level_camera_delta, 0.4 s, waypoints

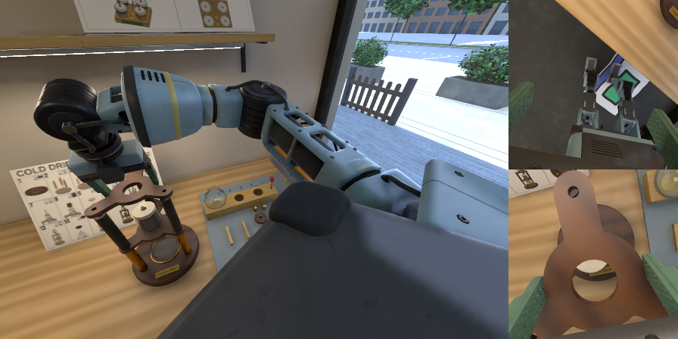R -292 299 318, -10 97 24, 92 0 40, 91. L -323 167 -23, 0 100 0, 64 0 77, 110. Base. Head -50 38. Camera 635, 0 62 79, 100 0 0

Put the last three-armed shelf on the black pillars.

R493501507500500500490 L500500500 E500500
